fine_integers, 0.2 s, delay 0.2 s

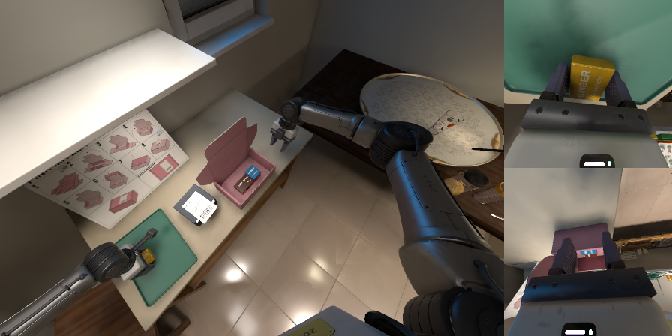R 586 -298 891, -14 27 -95, -88 -47 -1, 44. L 362 342 797, 0 0 -100, -92 -39 0, 62. Base. Head -22 61. Camera 220 -24 1489, 44 -18 -88, -37 -93 0
58579,-29775,89078,-25289,15204,3931,4391,36221,34177,79660,-26204,17292,65,6155,0,0,0,-3828,10721

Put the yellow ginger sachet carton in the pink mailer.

58553,-29778,89065,-25289,15204,3931,4391,36194,34188,79664,-26205,17286,45,5352,-3,-3,-3,-3823,10721
